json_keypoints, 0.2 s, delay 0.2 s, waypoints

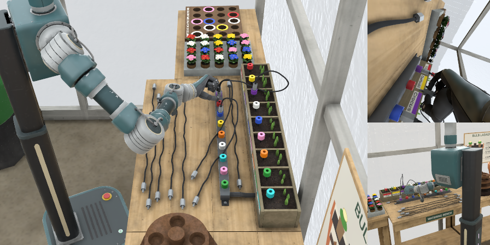R 623 -129 89, 84 -43 -34, 47 88 7, 3, tips 18 33 106, 20 58 109, 6 45 63, -10 43 56, -22 42 51. Base. Camera -40 -1353 1192, 28 69 -67, 92 -40 -3
{"arm": {"points": [522.9, -78.2, 130.1, 617.8, -139.5, 88.1, 628.8, -119.1, 89.6], "thumb": [18.0, 33.1, 106.3], "index": [19.7, 57.9, 108.5], "middle": [6.5, 44.9, 62.6], "ring": [-10.3, 42.9, 56.2], "little": [-21.9, 41.6, 51.2]}, "base": [0.0, 0.0, 0.000]}

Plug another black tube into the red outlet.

{"arm": {"points": [523.3, -77.7, 126.3, 619.8, -137.7, 86.5, 629.3, -120.2, 88.2], "thumb": [18.2, 40.5, 100.7], "index": [20.5, 47.1, 103.4], "middle": [6.5, 44.4, 62.9], "ring": [-10.6, 42.5, 55.7], "little": [-21.4, 40.9, 51.3]}, "base": [0.1, 0.1, 0.000]}
